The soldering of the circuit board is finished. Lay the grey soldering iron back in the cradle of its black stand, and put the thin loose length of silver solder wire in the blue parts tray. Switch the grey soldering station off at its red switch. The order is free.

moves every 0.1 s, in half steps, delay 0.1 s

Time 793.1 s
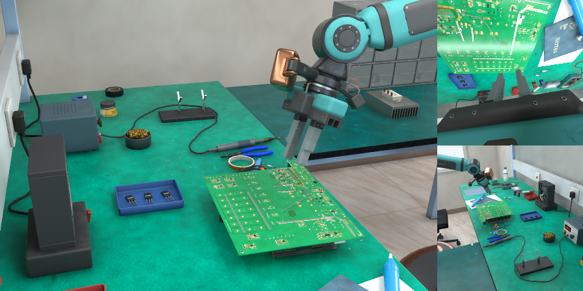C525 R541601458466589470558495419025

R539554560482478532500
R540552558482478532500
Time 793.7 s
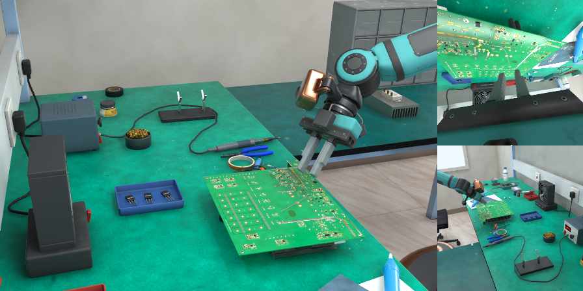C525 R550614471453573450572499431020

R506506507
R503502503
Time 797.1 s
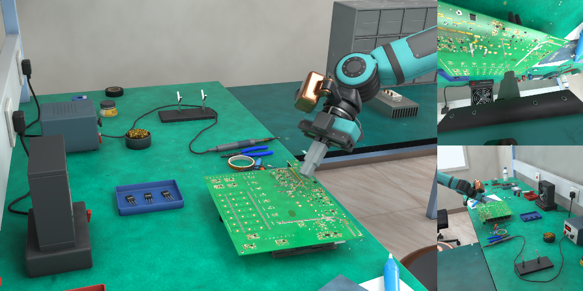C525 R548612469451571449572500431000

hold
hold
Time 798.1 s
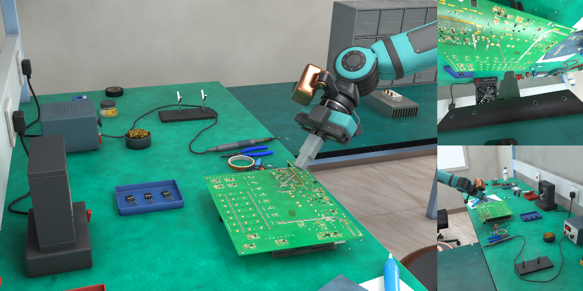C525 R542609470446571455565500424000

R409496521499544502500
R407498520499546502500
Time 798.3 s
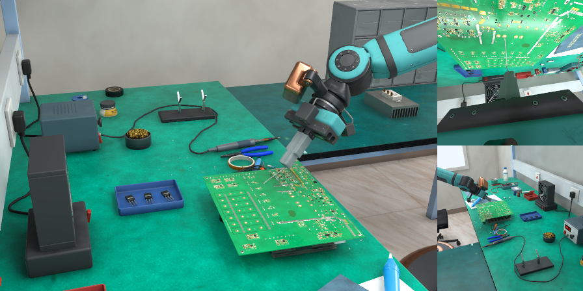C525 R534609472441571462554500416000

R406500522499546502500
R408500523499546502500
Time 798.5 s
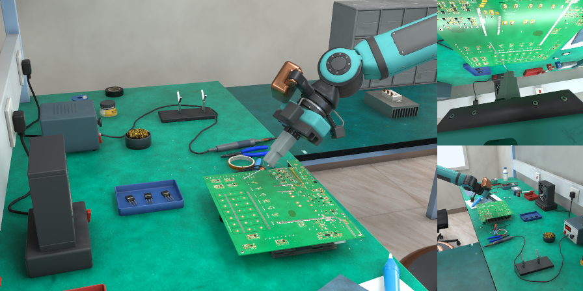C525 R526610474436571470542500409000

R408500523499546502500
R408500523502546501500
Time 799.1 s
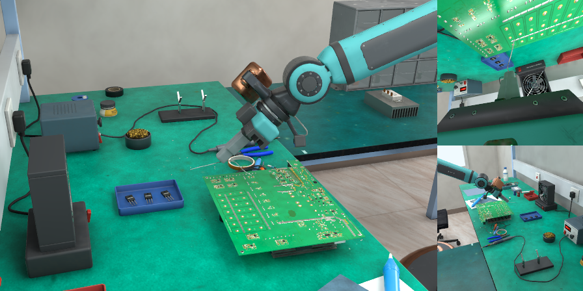C525 R502610480429571497504500400000

R418500520501542503500
R415500521501544503500
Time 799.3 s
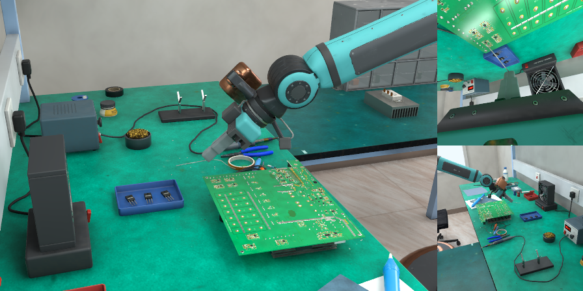C525 R495610482429570506492500400000

R414504523499546502500
R417512522499546502500
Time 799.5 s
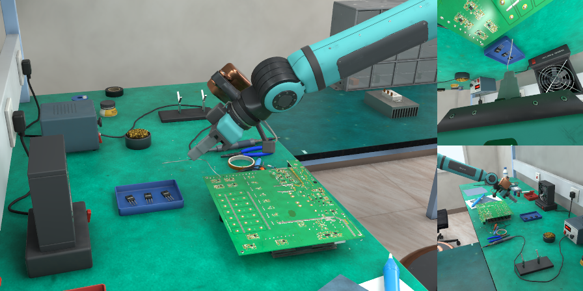C525 R487611483431570515479500402000

R421522523499546502500
R424532520501546503500
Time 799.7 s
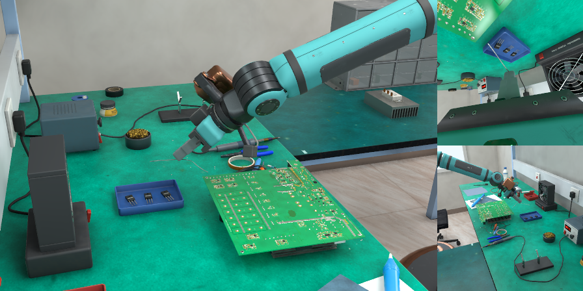C525 R480613486433570524466500406000

R436534516501542503500
R450530513502534501500
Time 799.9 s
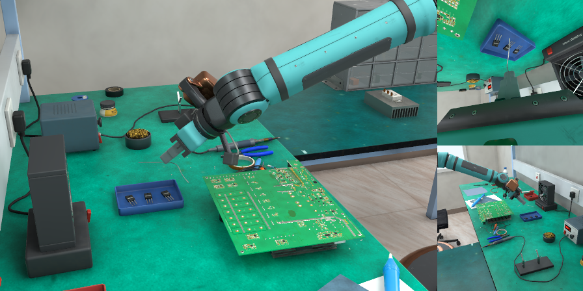C525 R474616487437570533453500411000

R469520510500522500500
R483510506500512500500
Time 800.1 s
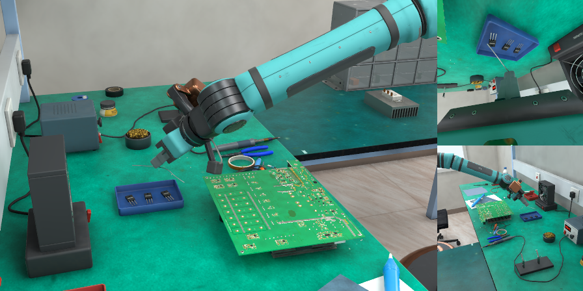C525 R470619488440570538446500416000

hold
R498498499
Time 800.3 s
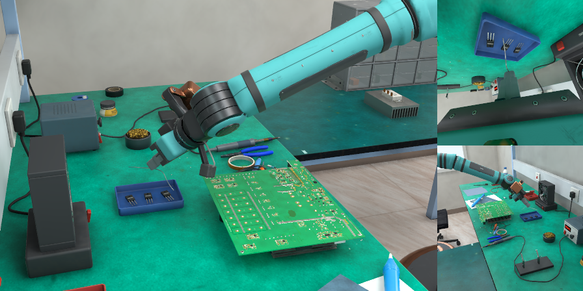C525 R469619489440570539445500417000

hold
hold
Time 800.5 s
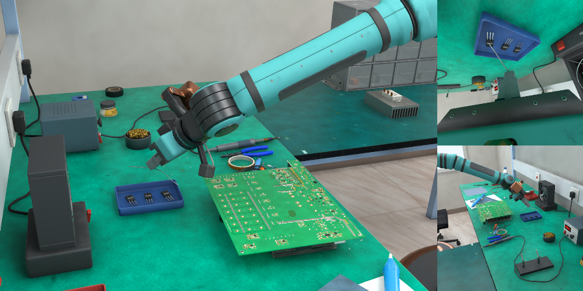C525 R469619489440570539445500417000

hold
hold
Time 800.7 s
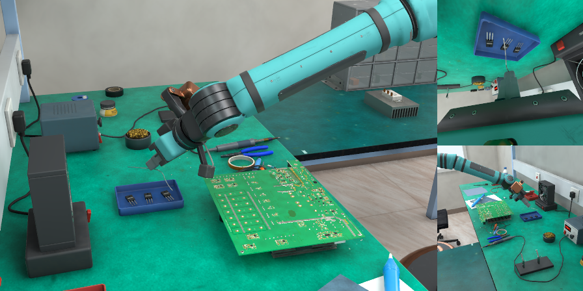C525 R469619488440570539445500417000

hold
hold
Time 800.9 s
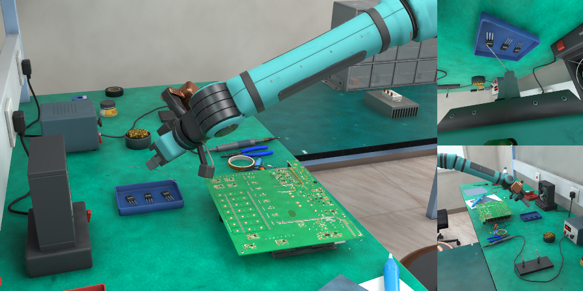C525 R469619488440570539445500417000

hold
R499518508
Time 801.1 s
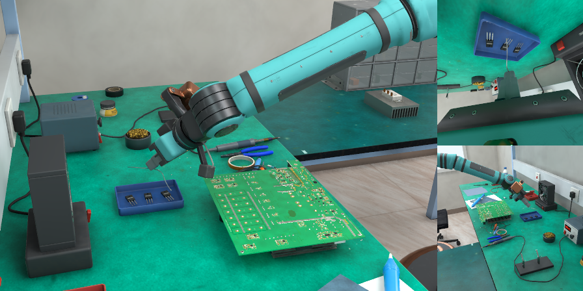C525 R469619488440570539445500417000

R495538513500502500500
R493552512
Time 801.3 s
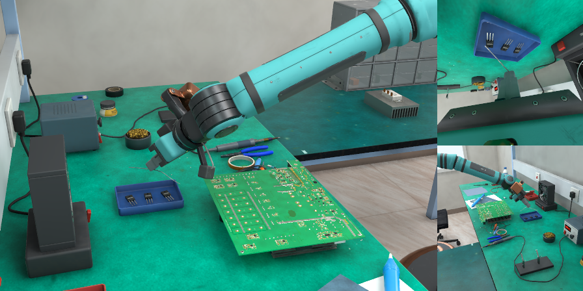C525 R469622490441570540444500417000

R492550503
R493542491
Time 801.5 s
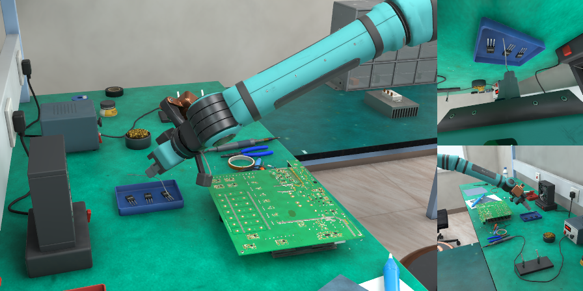C525 R468626490441570540444500417000

R492536482
R490532475
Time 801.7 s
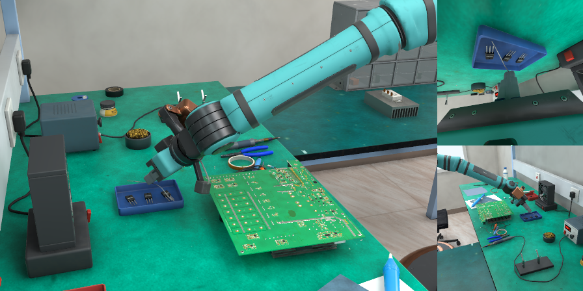C525 R467631489441570540444500417000

R489528472
R491522473
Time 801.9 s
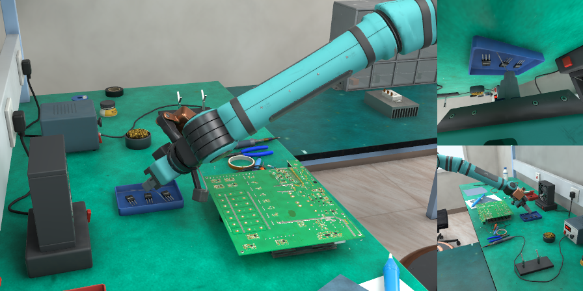C525 R466633487441570540444500417000

R491520478
R495514485
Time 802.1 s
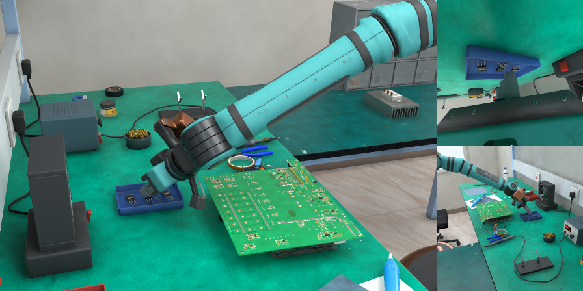C525 R465636485441570540444500417000

hold
hold
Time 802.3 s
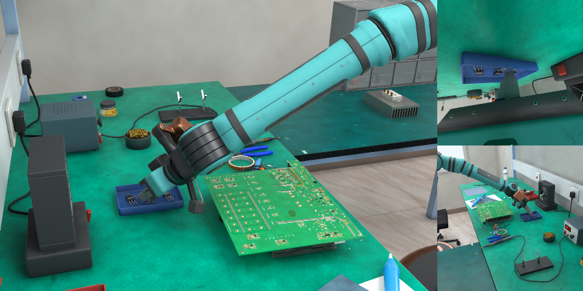C525 R464637484441570540444500417000

hold
R502496501500500500516
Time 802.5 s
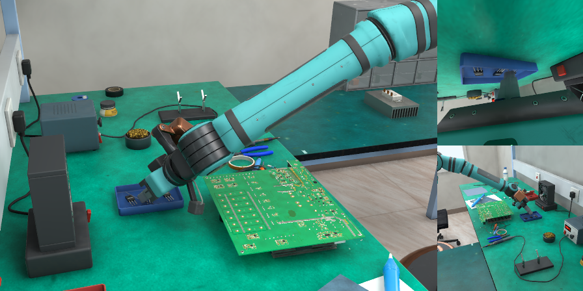C525 R464637484441570540444500417000

hold
hold
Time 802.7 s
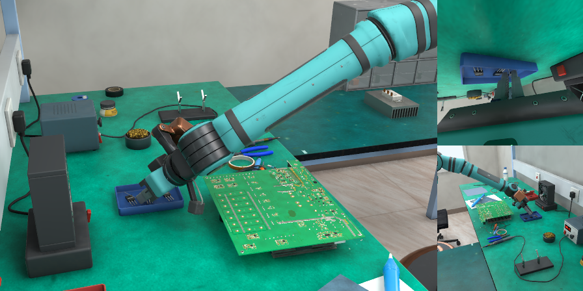C525 R464637484441570540444500417016

hold
R503494499
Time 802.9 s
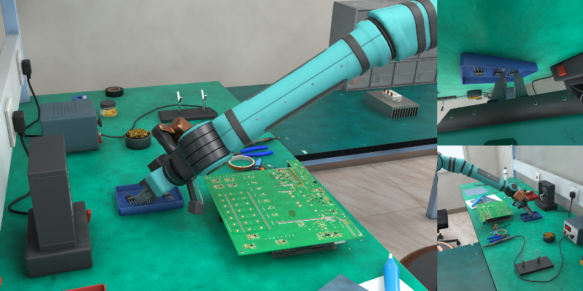C525 R464637484441570540444500417016

R506472496
R514448492
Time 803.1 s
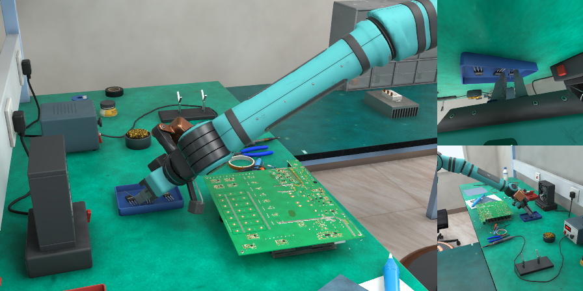C525 R464636484441570540444500417016

R525422486
R536414479
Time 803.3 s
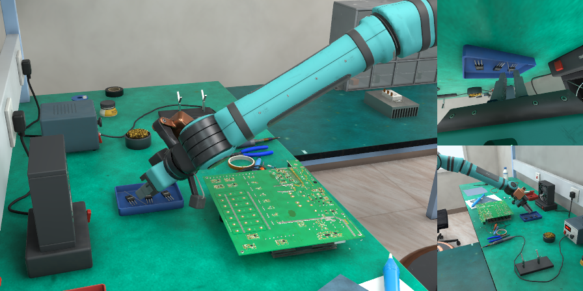C525 R466630483441570540444500417016

R537420476
R532436478
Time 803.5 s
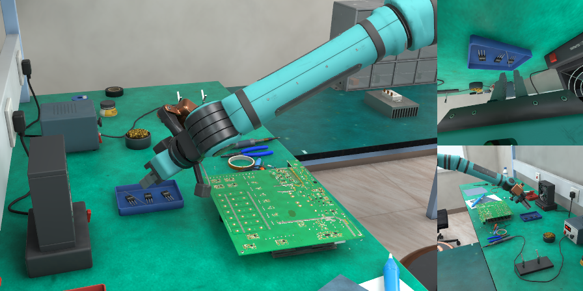C525 R469622481441570540444500417016

R520462486
hold
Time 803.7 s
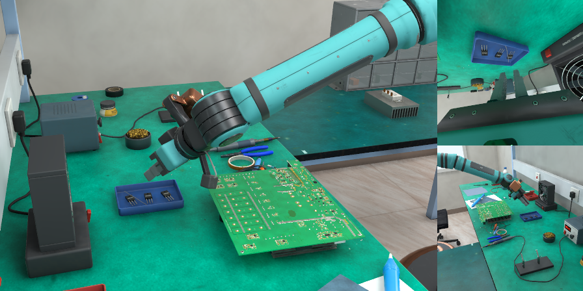C525 R471618479441570540444500417016

hold
hold
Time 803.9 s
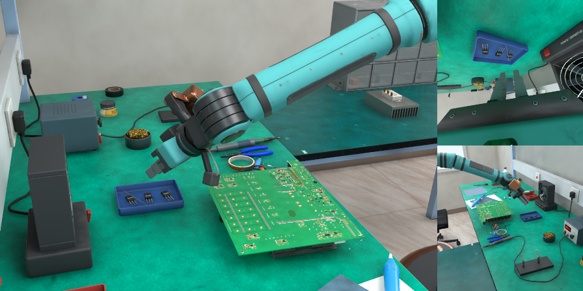C525 R471618479441570540444500417016

R491488524499494502497
R478482552500486500496
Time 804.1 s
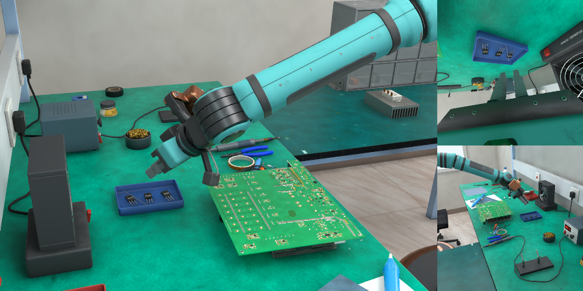C525 R471618479441570540444500417016

R464486583500480500500
R458496600500476500500
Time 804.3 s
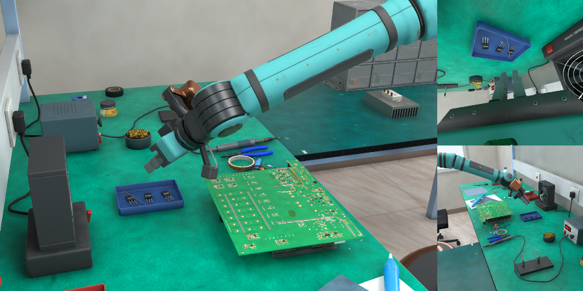C525 R468616486439570536449500414012

R454504611500476500500
R452506615500474500496
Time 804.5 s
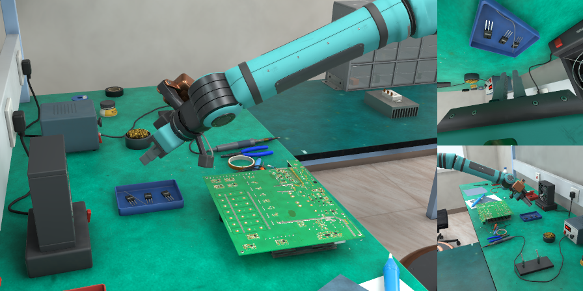C525 R465617493437570532454500411012

R452508615500474500500
R452510615500474500500
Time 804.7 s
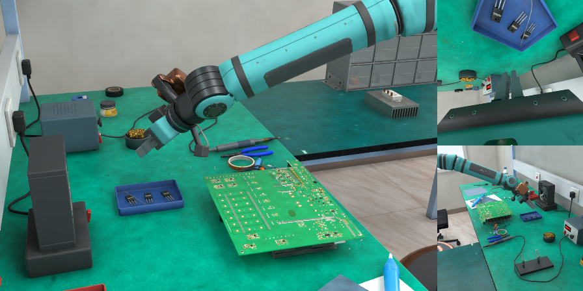C525 R461618503435571527461500408006

R452508615500476500500
R453506613502476501500
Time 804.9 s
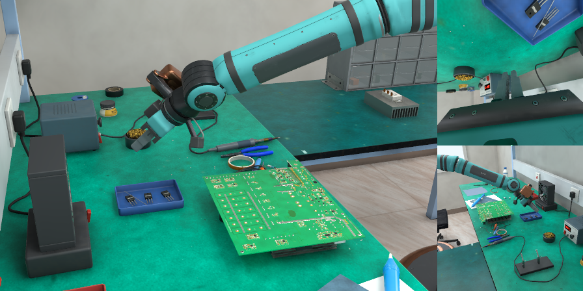C525 R456619515433571521470500405006

R453508613502474501500
R453506613502474501494
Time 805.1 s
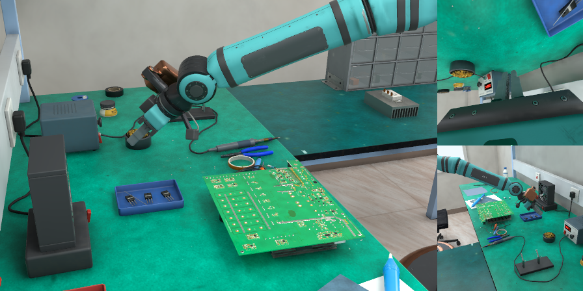C525 R453620523432571517475500403006

R452508615500474500500
R453508613500474500500
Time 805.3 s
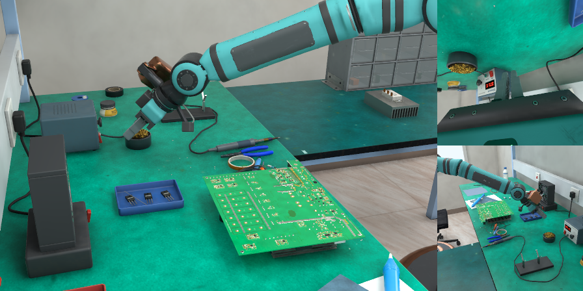C525 R447621535431572511485500401000

R454508611499474502500
R455508607499474502500
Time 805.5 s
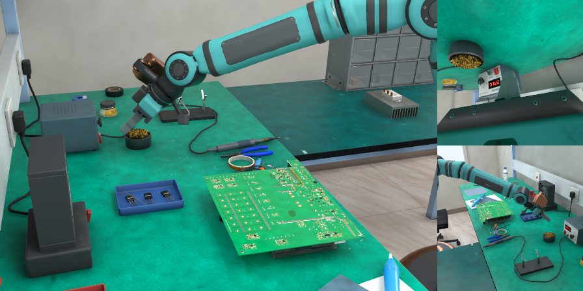C525 R443622545431572505493500400000

R463504591499478502500
R472502569502484501500
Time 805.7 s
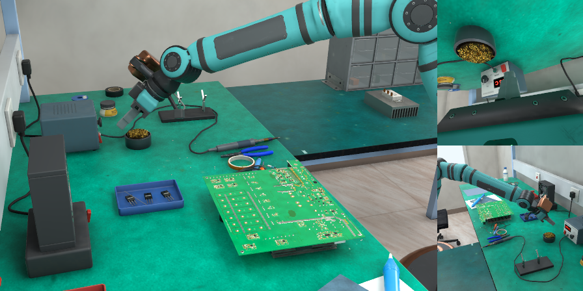C525 R440623552430572501498499400000

R484498541502490501500
R492498522
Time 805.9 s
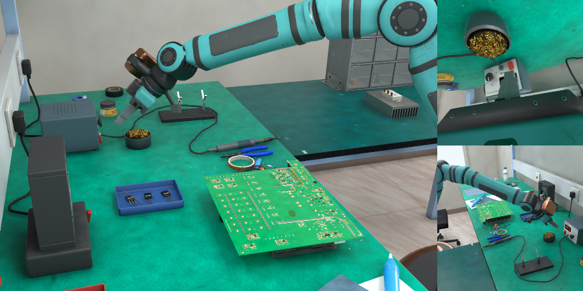C525 R438624559431572497504500400000

hold
hold
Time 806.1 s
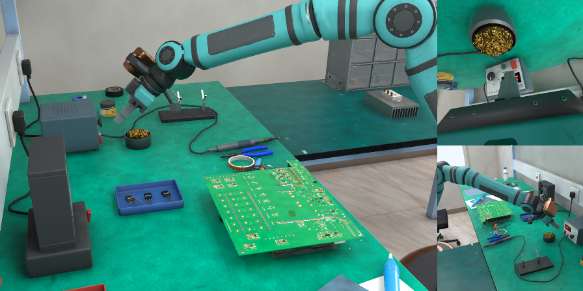C525 R437624560430572497505500400000

hold
hold
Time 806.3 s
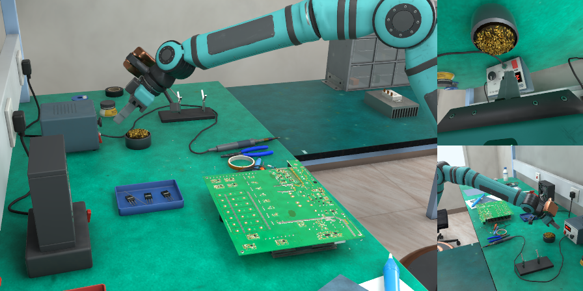C525 R437624560430572497504500400000

hold
hold
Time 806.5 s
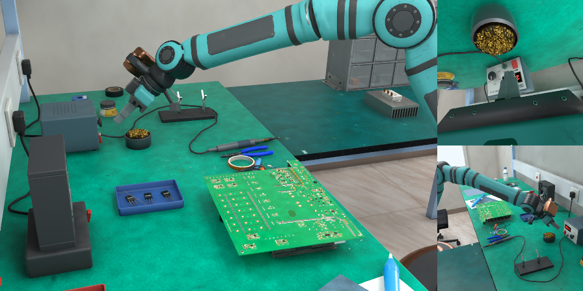C525 R437624560430572497504500400000

R503496497
hold
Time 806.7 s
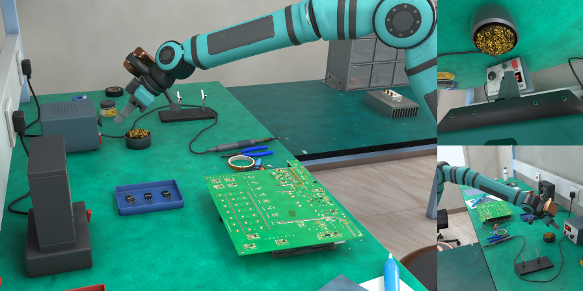C525 R437624560430572497504500400000

hold
hold
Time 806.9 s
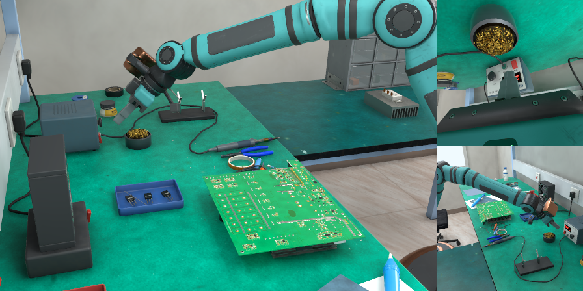C525 R437624560430572497504500400000

R491522496
R479548494500502500500
